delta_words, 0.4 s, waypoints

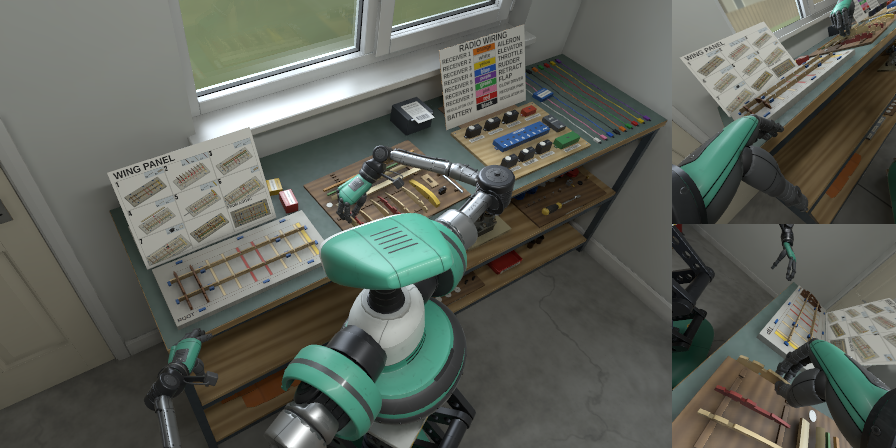R 88 1180 1074, -5 100 -5, -83 -7 -56, 0, tips 15 40 124, 24 54 125, 6 55 125, -10 40 57, -21 40 52. L -285 1233 621, 23 93 28, 11 26 -96, 96, tips 15 12 123, 21 -106 124, 4 -106 125, -13 -107 122, -28 -104 102. Base. Camera 2106, 3 75 66, 100 -4 0

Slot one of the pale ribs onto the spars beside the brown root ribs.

R left 76 up 7 near 37 cw 1 open 1t501513495i498493497m500494497r500503498l500502498 L right 0 B500500500
